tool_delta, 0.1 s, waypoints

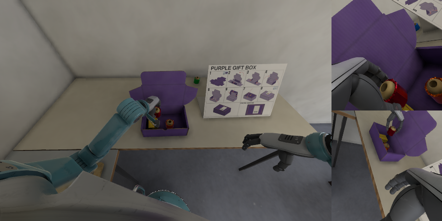R 325 392 123, 8 99 -11, -61 14 78, 80, tips 15 0 125, 21 94 125, 4 94 126. L -51 442 366, 8 97 23, -31 24 -92, 39, tips 15 -18 124, 21 -74 125, 4 -71 126. Base. Head 17 50. Camera 1333, 0 77 64, 100 0 0

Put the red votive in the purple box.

R500501500500500500501t501499500i500499500m500500500 L524496547500501507485t500490499i500507499m500503499 B500500500 E497498
